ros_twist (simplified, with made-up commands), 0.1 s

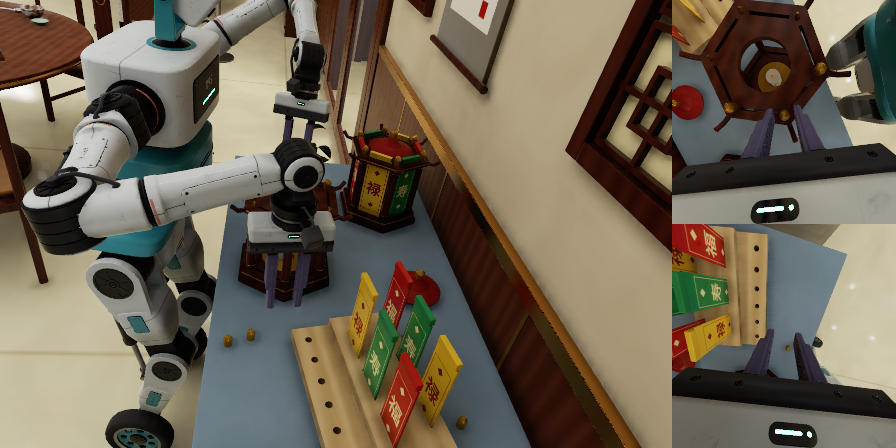R 395 -439 255, 0 0 -100, -96 -27 0, 35. L 352 29 258, -3 -26 -97, -99 13 0, 35. Base. Camera 431 -1027 834, 4 82 -57, 99 5 15

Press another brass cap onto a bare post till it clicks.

right_twist: {linear: {x: -0.068, y: 0.134, z: -0.216}, angular: {x: -0.01, y: 0.01, z: -0.31}}
right_gripper: {position: 0.035}
left_twist: {linear: {x: -0.004, y: 0.064, z: 0.131}, angular: {x: 0.09, y: -0.02, z: 0.00}}
left_gripper: {position: 0.035}
cmd_vel: {linear: {x: 0.000, y: 0.000}, angular: {z: 0.00}}
